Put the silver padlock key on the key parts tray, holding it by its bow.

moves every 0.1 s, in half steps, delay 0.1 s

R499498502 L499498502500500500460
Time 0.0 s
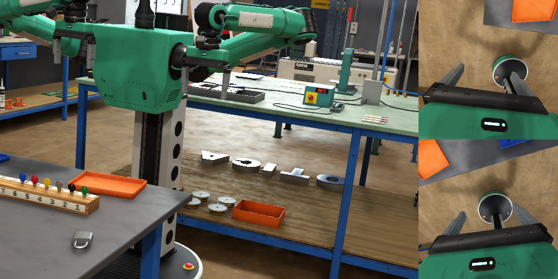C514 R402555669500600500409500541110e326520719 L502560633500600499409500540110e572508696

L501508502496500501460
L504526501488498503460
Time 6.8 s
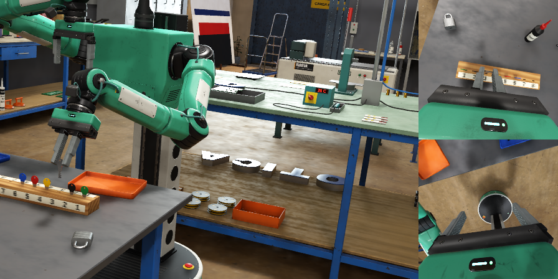C514 R402555669500600500409500541110e326520719 L422598562483582445404500529019e493589652

L506494515506500498500
L514490527515500496500
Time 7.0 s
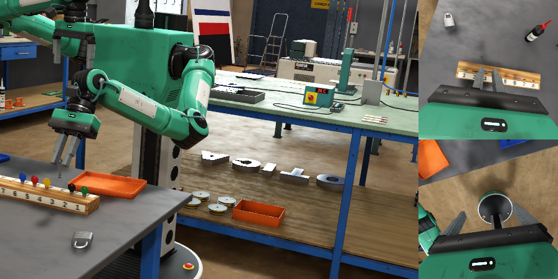C514 R402555669500600500409500541110e326520719 L422598562483582446404500529019e493589652

L524488541523500492500
L531488550530500489500
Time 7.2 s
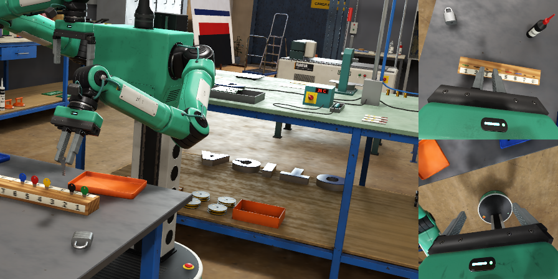C514 R402555669500600500409500541110e326520719 L425597567486587453404500529019e494588652

L535492559534500488500
L536496562537500490500
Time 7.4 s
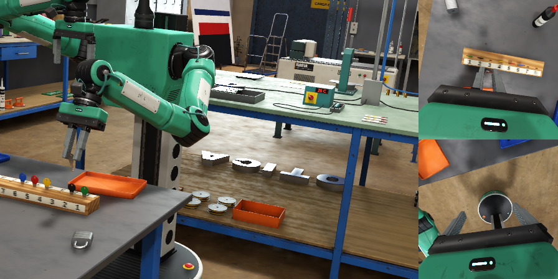C514 R402555669500600500409500541110e326520719 L428596571488592462404500529019e494587652

L536502561538500489500e500484494
L533506559540500487500e504474491
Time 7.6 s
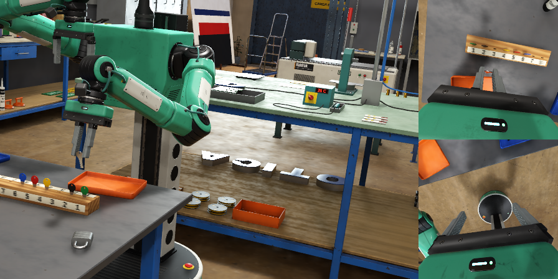C514 R402555669500600500409500541110e326520719 L432596578492596474404499529019e494586651

L530512556540500487500e509468489
L529516550538500487500e518464489
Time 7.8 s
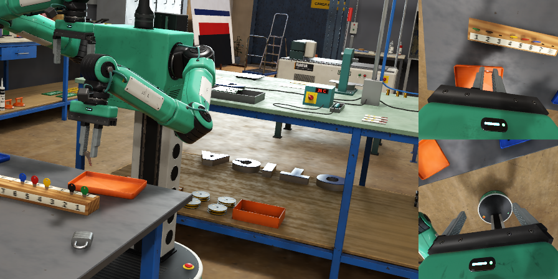C514 R402555669500600500409500541110e326520719 L435597584496599489404500530019e495584650

L526522547538500487500e519454486
L522526542538500489500e517444485
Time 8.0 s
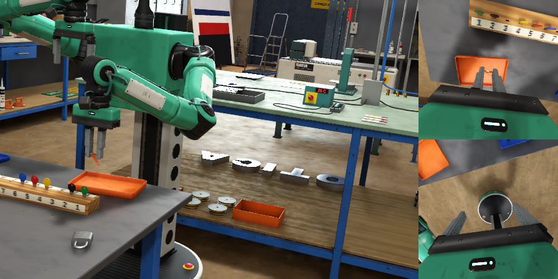C514 R402555669500600500409500541110e326520719 L439601590502600506405500530019e499578649

L520530534538500489500e504442486
L516532529538500489500e489448491
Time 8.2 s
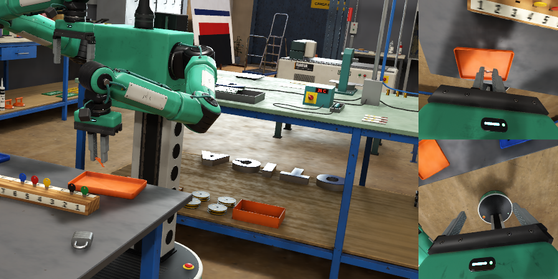C514 R402555669500600500409500541110e326520719 L440603593505598517405500530019e500575648

L511536524537500490500e470452490
L509538518532500489500e459458493
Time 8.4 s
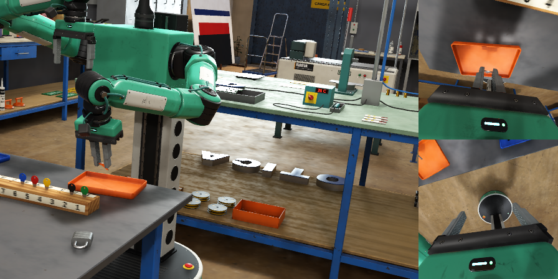C514 R402555669500600500409500541110e326520719 L442608596510593534405500530019e499567646

L508540512524500491500e453478497
R499498504 L505542509515500496500e460496499
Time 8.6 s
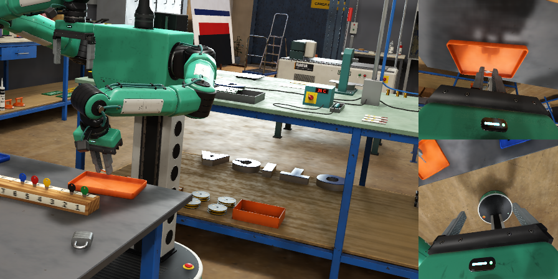C514 R402555669500600500409500541110e326520719 L443612597513590542405500530019e497565646

L502538508508500498500e474508503
L502528506e482506501
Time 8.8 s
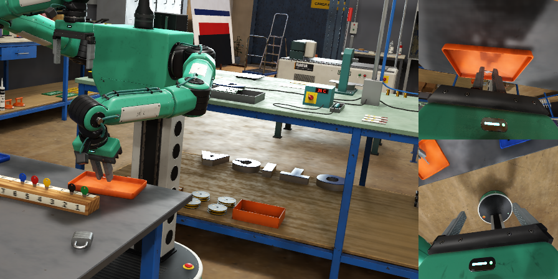C514 R402555669500600500409500541110e326520719 L443616597514588546405500530019e493564646

L499514504
hold
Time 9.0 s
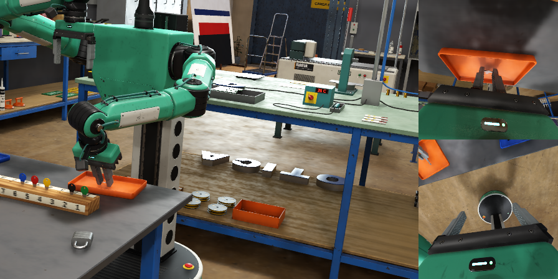C514 R402555669500600500409500541110e326520719 L443619597514587547405500530019e492565646

hold
hold
